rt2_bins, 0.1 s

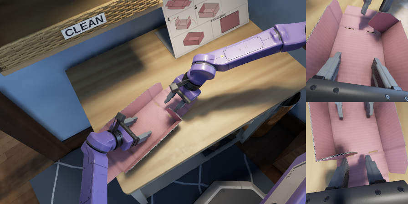R 545 -35 829, 19 47 -86, 98 -1 21, 38. L 569 108 800, -1 -80 -60, -100 1 0, 70. Base. Camera 262 271 1618, 38 -29 -88, -68 -73 -5

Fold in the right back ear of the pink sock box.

0 128 128 128 128 128 128 151 128 128 128 128 128 128 64 128 128 128
